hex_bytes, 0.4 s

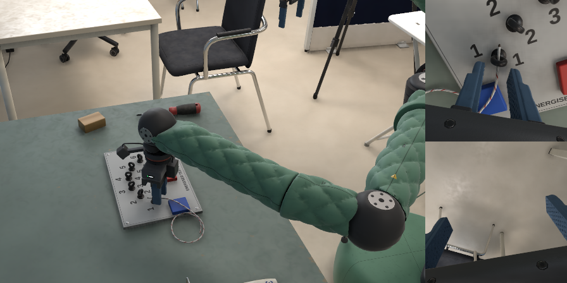R 299 733 1695, 0 100 0, -60 0 -80, 110. L -101 887 946, 0 100 0, 26 1 97, 28. Camera 1724, 2 60 80, 100 -4 0

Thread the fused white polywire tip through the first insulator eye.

8008018008008007FF00082C7F880979F8197C6BF6
